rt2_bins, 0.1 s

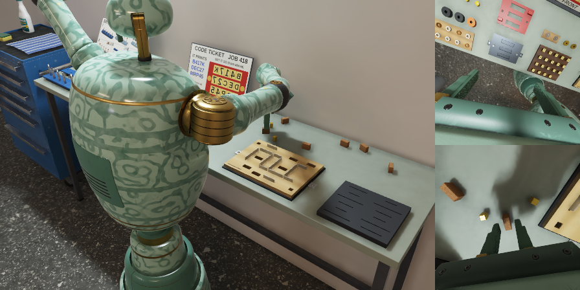R 583 -28 925, 0 0 -100, -78 -62 0, 29. L 336 461 1234, 0 0 -100, 15 -99 0, 110. Base. Camera -529 -812 1692, 61 58 -54, 67 -74 -3

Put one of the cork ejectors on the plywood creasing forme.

0 128 128 124 128 128 128 188 128 128 128 128 128 128 0 128 128 128
